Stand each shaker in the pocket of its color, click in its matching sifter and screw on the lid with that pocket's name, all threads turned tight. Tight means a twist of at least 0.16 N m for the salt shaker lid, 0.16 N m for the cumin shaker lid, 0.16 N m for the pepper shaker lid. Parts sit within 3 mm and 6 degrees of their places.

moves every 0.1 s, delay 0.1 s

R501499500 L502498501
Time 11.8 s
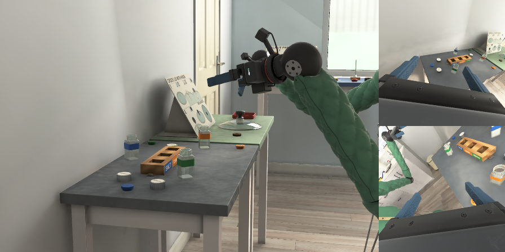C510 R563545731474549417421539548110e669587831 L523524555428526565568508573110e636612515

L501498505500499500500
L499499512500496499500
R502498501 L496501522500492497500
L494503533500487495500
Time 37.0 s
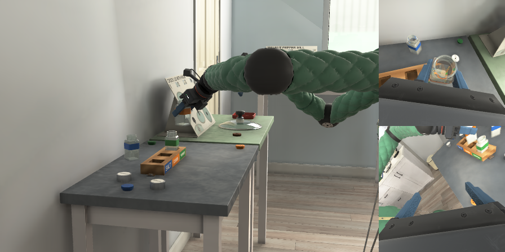C510 R563545731474549417421539548110e669586831 L489564692440564548562500579043e551516543

L477514470500481500500e498510503
L479520472499482500500e496512506
L482528476499482500500e493514510
L487530482500484501500e493515513
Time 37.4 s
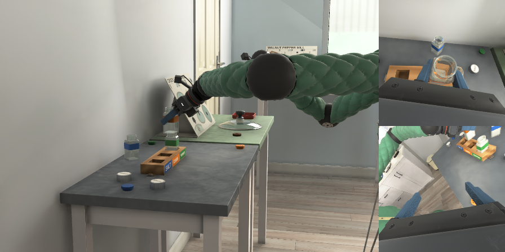C510 R563546731474549417421539548110e669586831 L479570678429564530538500592043e552519541

L493529489500490501500e493514513
L497524495e495513510
L500515498
L501505500500500500500
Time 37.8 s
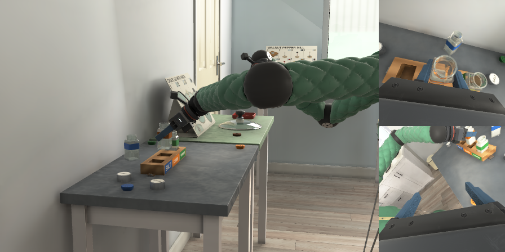C510 R563546731474549417421539548110e669586831 L474583673425564518523500597043e551524543

L502501500
hold
hold
hold
hold
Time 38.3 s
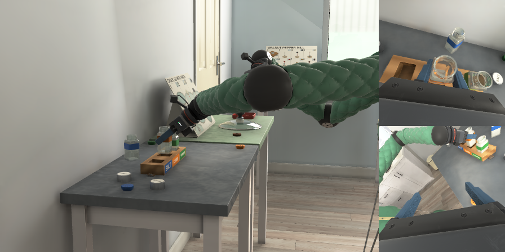C510 R563545731474549417421539548110e669586831 L474585673425564518523500597043e551526544

L501497501
hold
L501497501
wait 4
L501500500
L501501500
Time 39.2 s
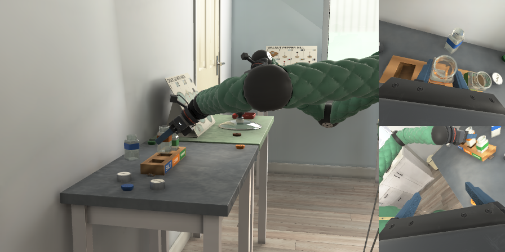C510 R563545731474549417421539548110e669586831 L474585673425564518523500597043e551525544

L502502500
L502502501
L501503501
L501504500
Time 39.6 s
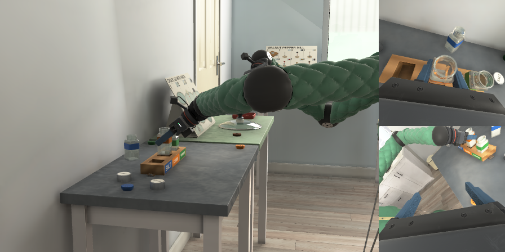C510 R563545731474549417421539548110e669586831 L474587673425564518524500597043e551526544

L501504500
L501504500
L501504501
L501504501
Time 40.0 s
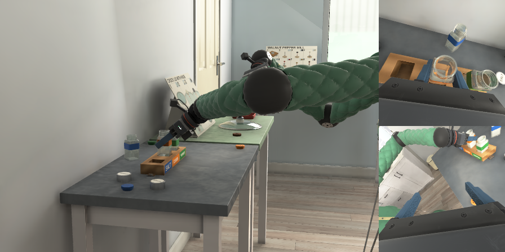C510 R563545731474549417421539548110e669586831 L474589673425564518523500597043e551527544

L502504501
L502503500
L501503500
L501504500
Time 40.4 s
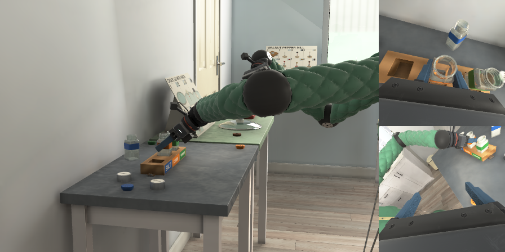C510 R563545731474549417421539548110e669586831 L474592673425564518523500597043e551529544

L501504501e496500507
L501502501e496499507
Le497503506
hold
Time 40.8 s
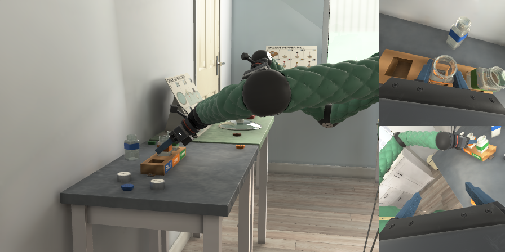C510 R563545731474549417421539548110e669586831 L474594673425564518524500597043e550528545

hold
hold
L501500500500500500527
hold
hold
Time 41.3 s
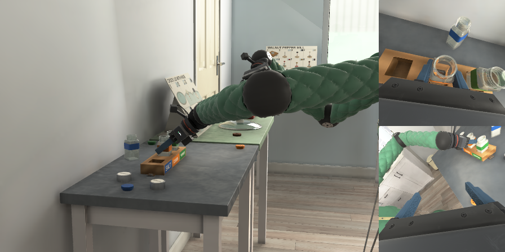C510 R563545731474549417421539548110e669586831 L474594673425564518524500597043e550529545

hold
hold
hold
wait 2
L501492501499502500500
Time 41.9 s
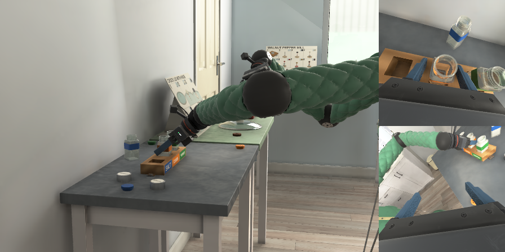C510 R563545731474549417421539548110e669586831 L474594673425564518523500597070e550529545

L500486502499505500500
L496479505499510499500
L490474507499515498500
Re498502498 L485474509499517497500e499482502
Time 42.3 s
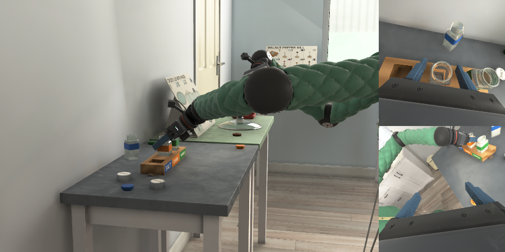C510 R563545731474549417421539548110e669586831 L472588675428565525534501594070e551527543

L482477511498518497500
L480480513498518497500
L479483513498518497500
L478485513498519497500
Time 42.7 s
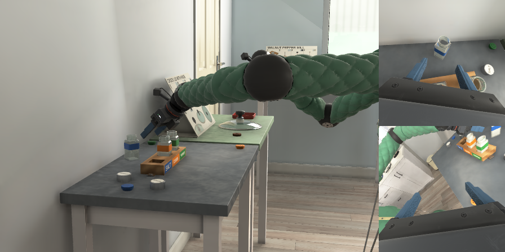C510 R563545731474549417421539548110e669586831 L464580679440569541557501582070e551519544

L477487513498519498500
L476490514499518498500e488494524
L477493513499517498500e486498528
L481497512499512499500
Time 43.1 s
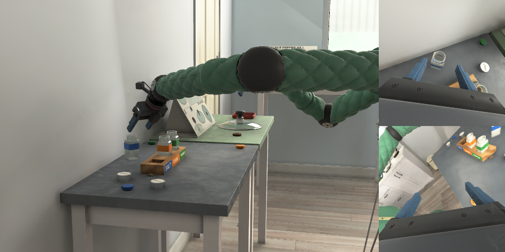C510 R563546731474549417421539548110e669586831 L453575685455572553577500564070e548515550

L486502509499507499500
L493503506
L497501502500501500500
L501500501
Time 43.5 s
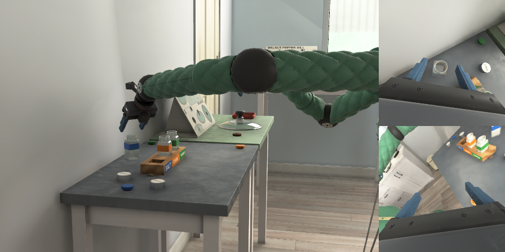C510 R563546731474549417421539547110e669586831 L448577688462573557583500556070e545516556

hold
hold
hold
L501505502
L500512504500499500500
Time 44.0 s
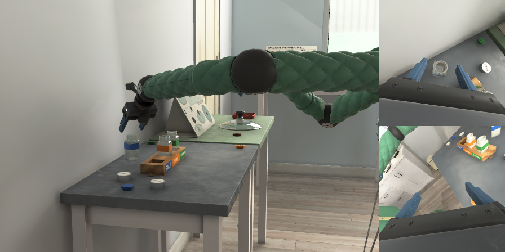C510 R563545731474549417421539548110e669586831 L448577688462573557583500556070e544516556

L499520506500498500500
L499524506500497501500
L498526506
L498526506500499500500
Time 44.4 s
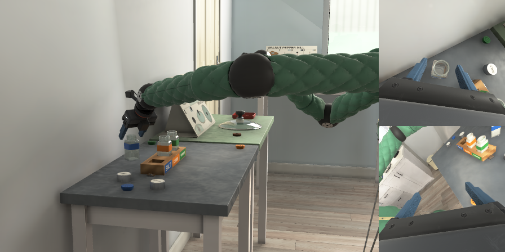C510 R563546731474549417421539548110e669586831 L447585690460573556581500558070e543519559

L499519505
L500512503e494507515
L500506501e496505511
hold
